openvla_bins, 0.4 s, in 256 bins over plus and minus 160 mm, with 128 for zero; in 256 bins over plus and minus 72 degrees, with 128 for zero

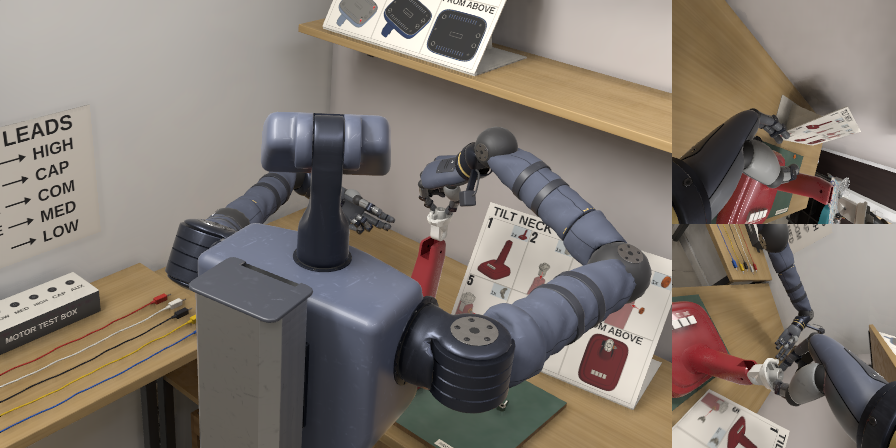R 202 -31 1695, 14 58 80, -91 -24 34, 7, tips 15 31 124, 16 62 125, 7 45 62, -10 43 56, -22 42 51. L 101 -16 1916, 72 35 -59, -45 -41 -79, 42, tips 15 -18 124, 23 -75 125, 6 -75 125, -10 -40 66, -22 -39 60. Base. Camera 1110, 5 -88 -47

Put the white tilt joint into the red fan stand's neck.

124 128 143 129 133 131 0 128 128 128 128 128 128 128 128 128 128 128 128 128 128 128 128 128 128 128 128 128 112 128 128 128 128 128 128 128 128 128 128 128 128 128 128 128 128 128 128
